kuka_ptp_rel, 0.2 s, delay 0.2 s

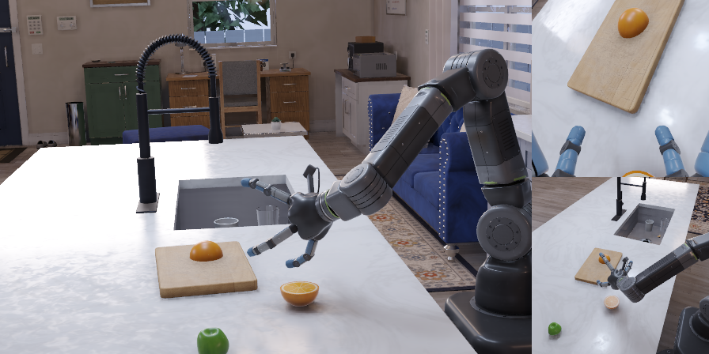R joints 37 10 67 122 97 -66 103, 522 16 121, 65 -60 -46, -51 10 -85, 150, tips 0 -116 126, 115 0 128, 0 72 147, -73 0 147. Camera 648 1621 576, -7 -98 -21, -100 8 -4

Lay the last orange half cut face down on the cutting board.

PTP_REL {A1 -7.01, A2 3.81, A3 -2.09, A4 2.48, A5 -5.87, A6 -8.60, A7 0.42}
GRIP(149.9)
